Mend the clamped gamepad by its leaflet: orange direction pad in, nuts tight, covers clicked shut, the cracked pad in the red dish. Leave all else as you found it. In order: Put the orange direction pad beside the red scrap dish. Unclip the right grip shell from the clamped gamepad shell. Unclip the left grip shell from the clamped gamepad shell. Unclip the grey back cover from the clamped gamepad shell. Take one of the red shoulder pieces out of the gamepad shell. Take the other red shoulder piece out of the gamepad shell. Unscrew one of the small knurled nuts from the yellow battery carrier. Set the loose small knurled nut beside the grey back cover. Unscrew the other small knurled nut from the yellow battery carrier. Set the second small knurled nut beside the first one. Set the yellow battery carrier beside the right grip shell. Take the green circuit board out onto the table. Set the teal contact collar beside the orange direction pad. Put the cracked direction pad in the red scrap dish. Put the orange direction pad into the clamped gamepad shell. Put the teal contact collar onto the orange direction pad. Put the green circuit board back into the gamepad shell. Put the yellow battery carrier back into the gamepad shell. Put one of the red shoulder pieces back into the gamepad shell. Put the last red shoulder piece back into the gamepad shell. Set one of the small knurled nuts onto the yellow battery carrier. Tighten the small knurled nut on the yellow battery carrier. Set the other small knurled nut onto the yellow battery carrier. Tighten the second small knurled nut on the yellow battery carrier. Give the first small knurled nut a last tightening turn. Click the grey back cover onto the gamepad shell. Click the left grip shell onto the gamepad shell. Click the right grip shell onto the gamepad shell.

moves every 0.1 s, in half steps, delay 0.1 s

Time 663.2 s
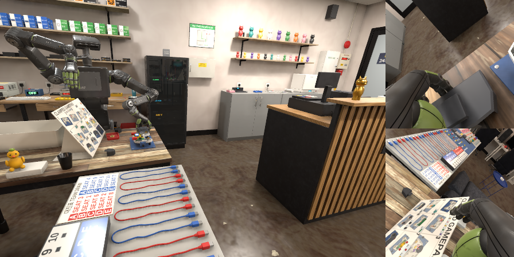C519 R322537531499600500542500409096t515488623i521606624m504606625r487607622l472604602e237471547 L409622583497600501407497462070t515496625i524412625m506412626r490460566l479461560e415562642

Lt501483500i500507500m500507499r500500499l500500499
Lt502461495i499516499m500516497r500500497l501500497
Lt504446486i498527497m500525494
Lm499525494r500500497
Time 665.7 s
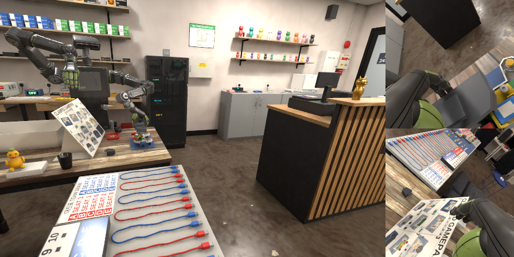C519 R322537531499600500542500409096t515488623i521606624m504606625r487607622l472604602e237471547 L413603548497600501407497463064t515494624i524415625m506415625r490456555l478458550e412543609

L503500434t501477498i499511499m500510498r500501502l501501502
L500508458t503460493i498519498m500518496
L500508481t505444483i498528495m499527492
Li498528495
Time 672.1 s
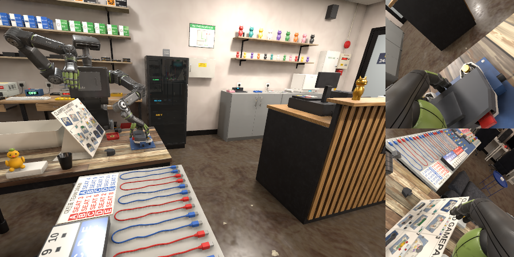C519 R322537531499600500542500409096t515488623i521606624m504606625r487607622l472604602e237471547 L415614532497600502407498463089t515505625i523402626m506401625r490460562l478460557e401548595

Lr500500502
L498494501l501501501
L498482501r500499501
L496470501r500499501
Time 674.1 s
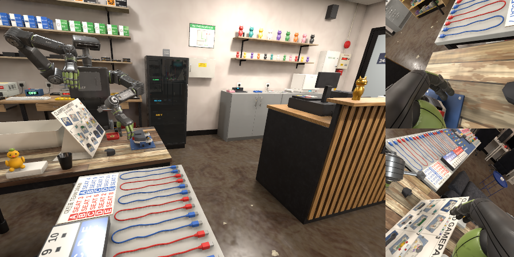C519 R322537531499600500542500409096t515488623i521606624m504606625r487607622l472604602e237471547 L399608508499600502413498549057t515488625i523417626m506417625r490460566l479461560e399544592

L463516447498558501500
L462518450498558501500
L464518451498556501500
L468518454498554501500
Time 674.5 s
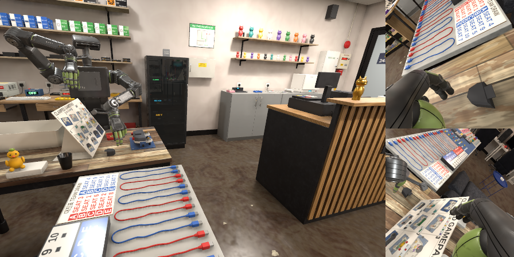C519 R322537531499600500542500409096t515488623i521606624m504606625r487607622l472604602e237471547 L392612496499600502443498582060t515491625i523416626m506416625r490460566l478461560e395545589

L475512462498544501500
L480508473498532501500
L489504485498516501500
hold
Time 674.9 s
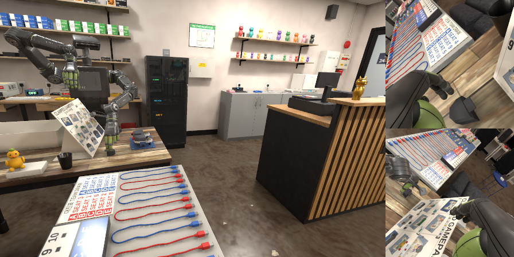C519 R322537531499600500542500409096t515488623i521606624m504606625r487607622l472604602e237471547 L386615487499600501473499596060t515491625i523416626m506416625r490460566l478461560e388548584

hold
hold
hold
hold
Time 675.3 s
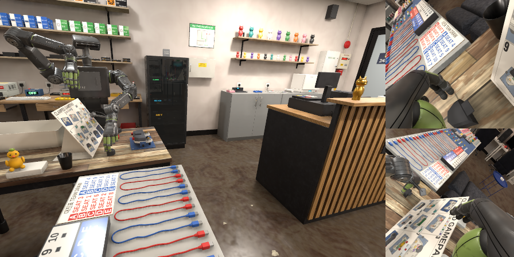C519 R322537531499600500542500409096t515488623i521606624m504606625r487607622l472604602e237471547 L386616487499600501475499597060t515491625i523416626m506416625r490460566l478461560e387549584

L499498504
hold
hold
L499498503500502500500
hold
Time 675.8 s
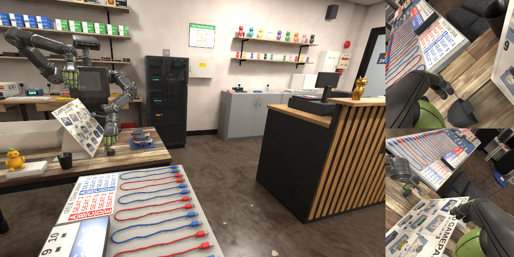C519 R322537531499600500542500409096t515488623i521606624m504606625r487607622l472604602e237471547 L386616487499600501475499597060t515491625i523416626m506416625r490460566l478461560e388549584

hold
L501504502
L501512502
L498516501500502500500
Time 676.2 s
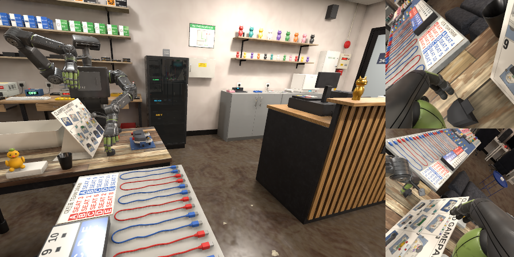C519 R322537531499600500542500409096t515488623i521606624m504606625r487607622l472604602e237471547 L386617487499600501475499597060t515491625i523416626m506416625r490460566l478461560e388549584

L498518501
L501518502
L499516503
L499510503
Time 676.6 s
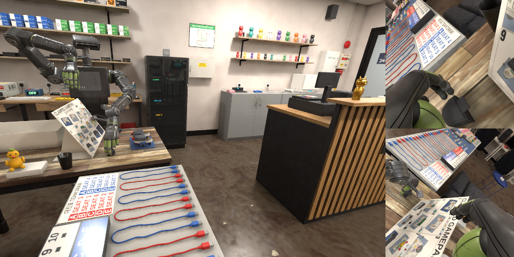C519 R322537531499600500542500409096t515488623i521606624m504606625r487607622l472604602e237471547 L386621487499600501476499597060t515491625i523416626m506416625r490460566l478461560e385552583

L499506503
L499500503
hold
hold
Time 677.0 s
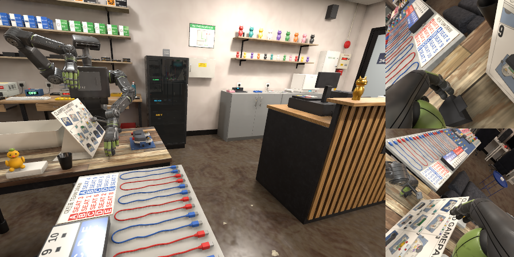C519 R322537531499600500542500409096t515488623i521606624m504606625r487607622l472604602e237471547 L386623487499600501476499597060t515491625i523416626m506416625r490460566l478461560e384553583

Lt500497500i500504500m500505500
Lt500489500i500511500m500512500
Li500511500m500512500
Lt500490500i500511500m500505500
Lt500496500m500505500
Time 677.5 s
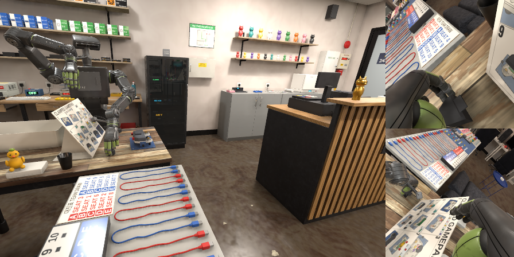C519 R322537531499600500542500409096t515488623i521606624m504606625r487607622l472604602e237471547 L386623487499600501476499597043t515483625i523424626m506426625r490460566l478461560e385553583

Lt501485497i499509498m500507498r500500498l501500499
Lt503466489i498517495m499516494r500500497l501500497
Lt505453480i497524492m499521491
Lt505457482i498523493m499519492r500500497l501500497
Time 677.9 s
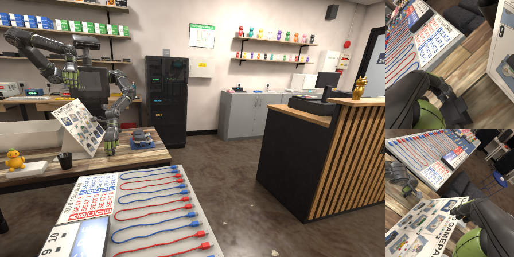C519 R322537531499600500542500409096t515488623i521606624m504606625r487607622l472604602e237471547 L386623487499600501476499597037t515480625i524427626m506430625r490460565l479461559e385553583

Li498526493m500521492r500500497l501500497
Lt504462486i498524494m500519493
Lt503467489i498521495m500516495r500500497l500500498
Lt503474493i498517496m500513496r500500497l500500498
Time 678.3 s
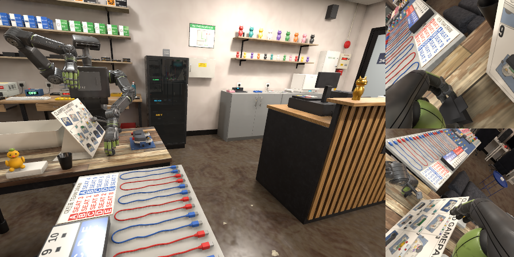C519 R322537531499600500542500409096t515488623i521606624m504606625r487607622l472604602e237471547 L386623487499600501476499597036t515479624i524427626m506430625r490460561l479461555e385553583

Lt502481495i498513497m500509497l500500498
Lt502486497i498510498m500507498r500499497l500499498
L499496503t501491499i499508499m500504499l500499498
L501482504t502489498i499508498
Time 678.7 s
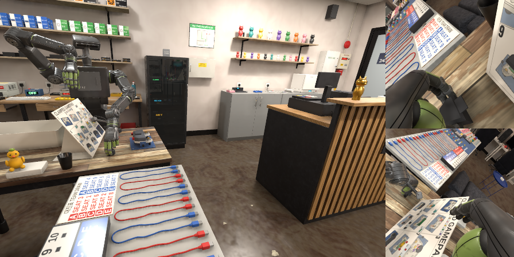C519 R322537531499600500542500409096t515488623i521606624m504606625r487607622l472604602e237471547 L386623487499600501476499597037t515480624i524427626m506430625r490460558l479461553e385553583

L504466507t502482497i499511498m500507498r499498499l500499499
L518458517t503473493i498514496m500511496e535474516
L536460530t503467490i498517495m500514495l500499500e549470526
L560462547500498500500t503468490r500499499l500499500e562476545
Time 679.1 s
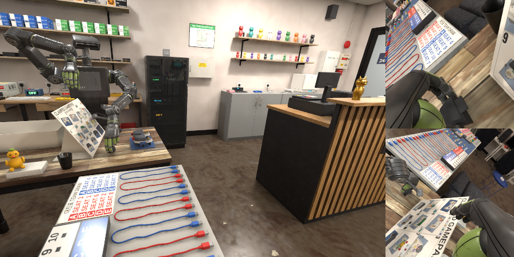C519 R322537531499600500542501409096t515488623i521606624m504606625r487607622l472604602e237471547 L388617488499600501476499597037t515481625i524428626m506431625r490458557l478459551e389549585

L576466561e568482557
L586466566t503469491
L586468568t503471492i498517496m499513496
L586464568503500501500t503473492i498516496m499512496
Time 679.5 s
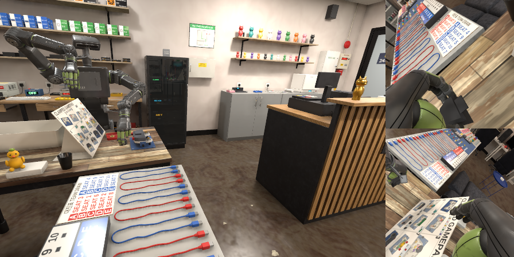C519 R322537531499600500542500409096t515488623i521606624m504606625r487607622l472604602e237471547 L403610500500600500475500597036t515480625i524428625m507431625r490457556l478458551e403545597

L584466567t502475494i498514497m499510497
L581472563t502477494i498513497m500509497
L575480559500498500500t502479495e529486547
L563494548t502480495i499513497m500508497
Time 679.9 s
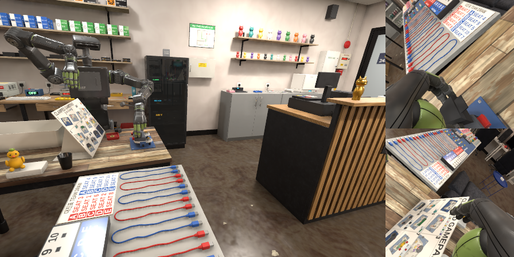C519 R322537531499600500542500409096t515488623i521606624m504606625r487607622l472604602e237471547 L422603514499600501475499597036t516480625i524427626m506431625r490457556l478458551e413542612

L549508538t502479495
L532524527502500499500t502475494i499514497m499510497
L518532515t502471492i498516496m499512496
L506522506t502470491i498517495m500513495
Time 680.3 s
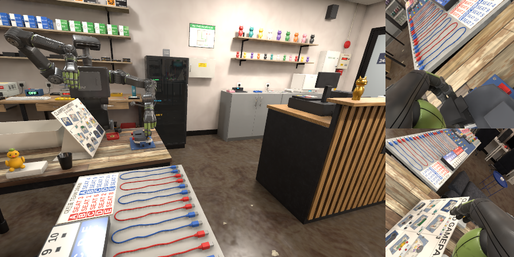C519 R322537531499600500542500409096t515488623i521606624m504606625r487607622l472604602e237471547 L433605523499600501475499597037t516480624i524427626m506431625r490457556l478458551e416541619

Li498517496
Lm500512496
hold
Lt503471492
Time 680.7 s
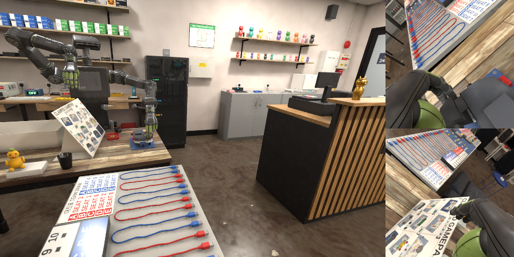C519 R322537531499600500542500409096t515488623i521606624m504606625r487607622l472604602e237471547 L434608524499600501475499597036t515480624i524428626m507431625r490457556l478458551e416543619

Lt503473493i498516496m499511496
Lt503475493i498515496
L496496499t502477495i498514497m500510497
Lt502478495m500509497
Li498513497
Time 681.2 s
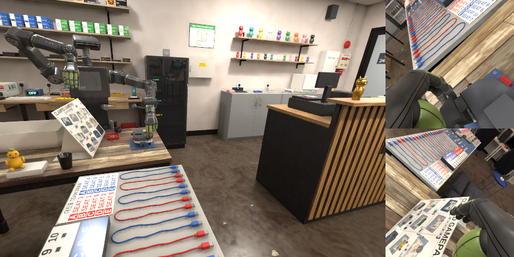C519 R322537531499600500542500409096t515488623i521606624m504606625r487607622l472604602e237471547 L434608523499600501475499597036t516480624i524427626m506431625r490457556l478458551e416543619

Lt502478495
Lt502477494
L496498499t503473493i498515496m500510496
L492500494497498497500t503472492i498516496m500511496
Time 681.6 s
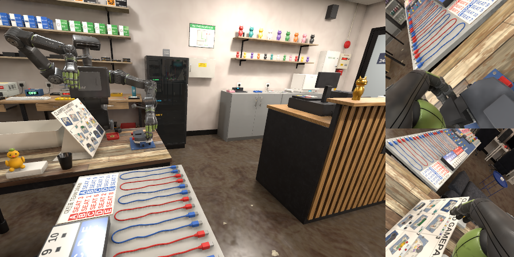C519 R322537531499600500542500409096t515488623i521606624m504606625r487607622l472604602e237471547 L434608523499600501475499597037t516481624i524428626m506431625r490457556l478458551e416543619

L489500493t503470491i498517495m500512495
L493498498497498499500t503469491i498518496m500513496
L496498501
hold
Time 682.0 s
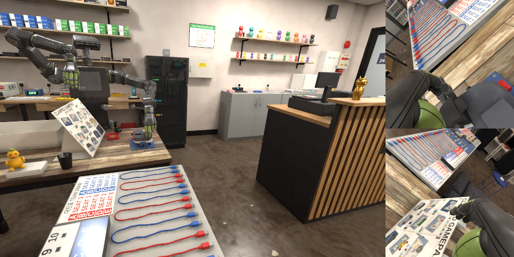C519 R322537531499600500542500409096t515488623i521606624m504606625r487607622l472604602e237471547 L433609522501600500473500596036t515480624i523428625m506431625r490457556l478458551e416543619

Lt503472492i498516496m499512496
Lt502475493i499514496m499510496
Lt502479495i499513497m500508497
Lt502480496i499512497
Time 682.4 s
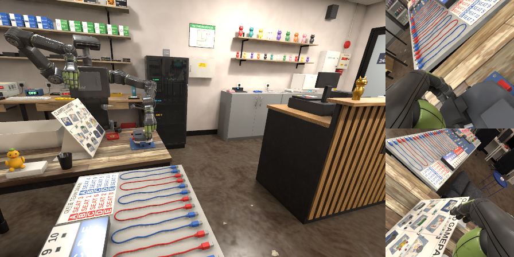C519 R322537531499600500542500409096t515488623i521606624m504606625r487607622l472604602e237471547 L433609522501600500473501596036t515481624i524428626m506431625r490457556l478458551e416543619

L499498503499500498500t502479495
L499502503t502478495
L498504501t502476494i498513497
L498506501t503473493i498515496m499511496
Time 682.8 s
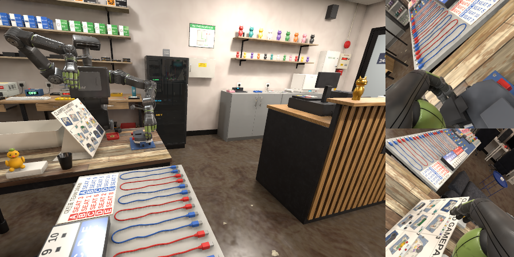C519 R322537531499600500542500409096t515488623i521606624m504606625r487607622l472604602e237471547 L433610522501600499473501596037t515481624i524428626m507431625r490457556l478458551e416543619

L498506501t503471492i498516496
L498504501t503470492m499512496
L498500501i498517496
L496498501
